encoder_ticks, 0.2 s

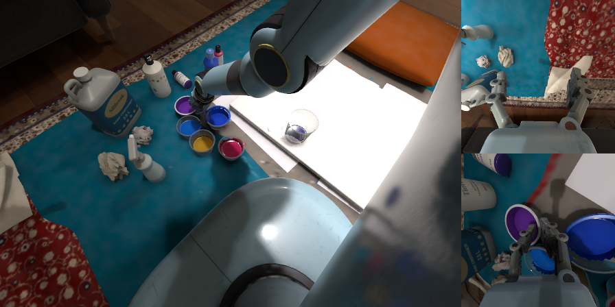R joints 41 5 35 12 -21 -125, 571 -294 56, 47 0 -89, -80 -42 -42, 8. L joints 40 0 99 0 -114 0, 538 242 345, -5 0 -100, 0 100 0, 104. Torso joints 13. Head -46 65. Camera 144 -43 666, 29 -30 -91, -72 -70 0
2514,2103,2446,2189,1806,624,8,2504,2047,3170,2044,751,2047,104,13,1526,2790

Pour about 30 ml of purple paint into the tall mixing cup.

2522,2104,2432,2190,1804,622,24,2504,2047,3170,2044,751,2047,104,13,1525,2790
